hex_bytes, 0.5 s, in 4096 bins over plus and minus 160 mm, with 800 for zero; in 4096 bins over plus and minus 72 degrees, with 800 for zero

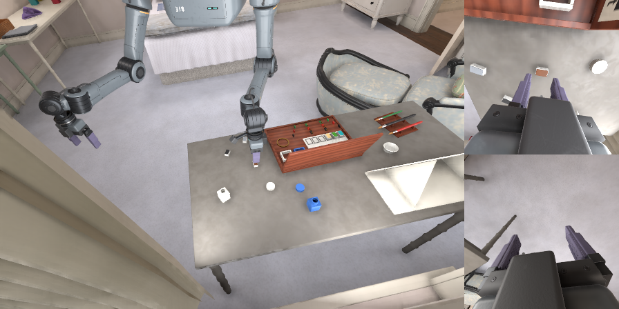R -682 622 649, 0 100 0, -97 0 23, 94. L 36 726 614, 0 100 0, 11 0 -99, 42. Base. Camera 789, -7 75 65, 100 9 0

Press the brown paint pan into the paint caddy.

8008008008008008000008077FE9E28008008008E4800800800
